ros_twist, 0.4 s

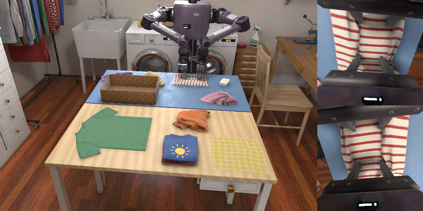R 425 -28 16, 6 9 -99, 100 0 6, 57. L 427 76 16, 6 -8 -100, -100 0 -6, 56. Base. Camera 2268 -43 870, -85 -8 -51, -10 99 0

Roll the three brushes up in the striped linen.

right_twist: {linear: {x: -0.011, y: -0.003, z: 0.020}, angular: {x: -0.03, y: 0.01, z: 0.02}}
right_gripper: {position: 0.051}
left_twist: {linear: {x: -0.013, y: 0.005, z: 0.022}, angular: {x: 0.02, y: 0.02, z: 0.00}}
left_gripper: {position: 0.051}
cmd_vel: {linear: {x: 0.000, y: 0.000}, angular: {z: 0.000}}
